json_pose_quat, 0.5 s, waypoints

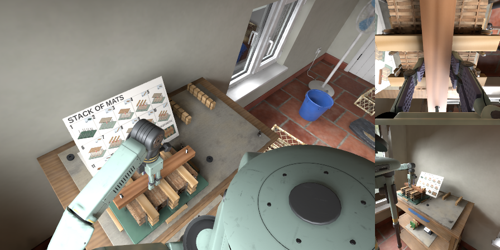R 466 -167 156, 0 0 -100, -87 50 0, 43. Base. Camera 294 170 891, 13 -64 -76, -94 -31 11
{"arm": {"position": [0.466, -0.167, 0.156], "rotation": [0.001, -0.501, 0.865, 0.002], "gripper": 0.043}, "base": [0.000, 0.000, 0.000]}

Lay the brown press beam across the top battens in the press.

{"arm": {"position": [0.466, -0.167, 0.177], "rotation": [0.003, -0.503, 0.864, 0.006], "gripper": 0.058}}
